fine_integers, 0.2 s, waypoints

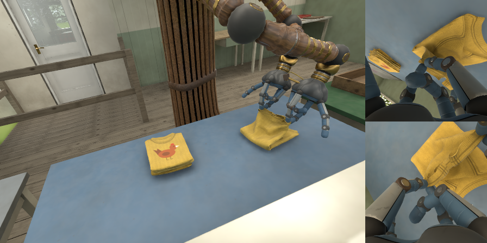R 592 -165 117, -24 -49 -84, 28 79 -55, 0, tips 0 -8 177, -26 0 113, 0 12 179, -139 0 161. L 455 -115 115, -12 -53 -84, 27 79 -55, 0, tips 0 8 177, 141 0 160, 0 -12 179, 26 0 113. Base. Camera 774 -931 586, -63 56 -54, 71 70 -11
59155,-16532,11728,-5136,-28287,8269,32,0,-800,17699,-2570,-1,11330,21,1191,17896,-13898,2,16108,45474,-11544,11527,-4599,-29379,8837,0,0,761,17725,14076,-36,16016,-48,-1181,17918,2575,0,11292,0,0,0

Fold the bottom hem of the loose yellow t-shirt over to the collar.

59578,-15260,10573,-5126,-28095,8778,0,0,-282,17464,-2557,-1,11333,18,545,17573,-13995,2,16022,45893,-10283,10394,-4557,-29175,9360,0,0,310,17454,14043,-35,16041,-40,-626,17596,2565,0,11349,-1,-3,-4
